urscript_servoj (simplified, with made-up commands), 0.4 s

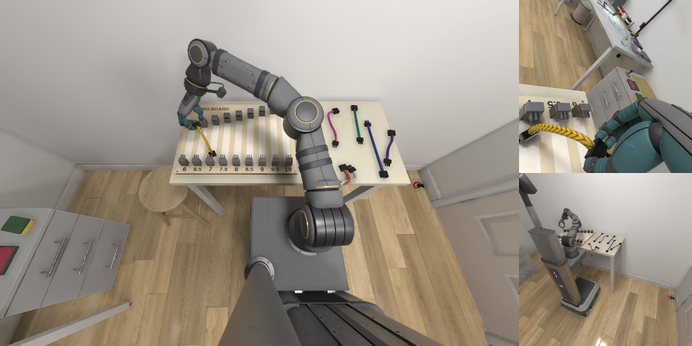R joints -3 72 89 58 -41 83 -65, 401 380 934, 0 -1 -100, -62 79 -1, 21, tips 13 21 104, 17 54 105, 3 55 105. Torso joints 466. Base. Head 0 66. Camera 0 160 1415, 41 0 -91, 0 -100 0
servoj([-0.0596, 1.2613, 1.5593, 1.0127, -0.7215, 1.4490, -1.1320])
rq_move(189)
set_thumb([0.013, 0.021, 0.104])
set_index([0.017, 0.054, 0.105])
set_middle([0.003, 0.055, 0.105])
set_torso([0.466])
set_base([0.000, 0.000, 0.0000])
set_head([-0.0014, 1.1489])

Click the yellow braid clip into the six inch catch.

servoj([-0.1011, 1.2639, 1.4585, 1.0407, -0.7964, 1.1667, -0.8187])
rq_move(235)
set_thumb([0.015, 0.041, 0.098])
set_index([0.017, 0.042, 0.101])
set_middle([0.003, 0.048, 0.103])
